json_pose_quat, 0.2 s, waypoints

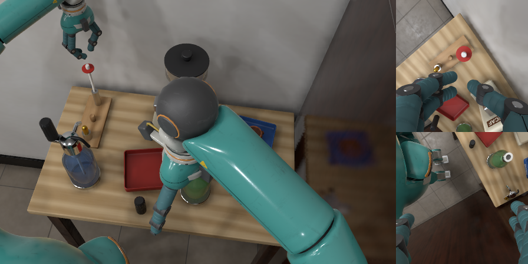R 289 -118 529, -1 0 -100, 100 -6 -1, 126, tips 0 -75 146, 12 74 147, -12 74 147. L 582 394 299, 0 1 -100, 96 -27 0, 13, tips 0 16 145, 12 -14 146, -12 -14 146. Base. Camera 62 -255 1142, 47 25 -85, 53 -85 4
{"right": {"position": [0.289, -0.118, 0.529], "rotation": [0.001, -0.728, -0.685, 0.004], "gripper": 0.126, "thumb": [0.000, -0.075, 0.146], "index": [0.012, 0.074, 0.147], "middle": [-0.012, 0.074, 0.147]}, "left": {"position": [0.582, 0.394, 0.299], "rotation": [0.004, -0.796, -0.605, -0.004], "gripper": 0.013, "thumb": [0.000, 0.016, 0.145], "index": [0.012, -0.014, 0.146], "middle": [-0.012, -0.014, 0.146]}, "base": [0.000, 0.000, 0.000]}

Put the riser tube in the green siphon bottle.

{"left": {"position": [0.587, 0.410, 0.266], "rotation": [0.003, -0.796, -0.605, 0.000], "gripper": 0.014, "index": [0.012, -0.015, 0.146], "middle": [-0.012, -0.015, 0.146]}}
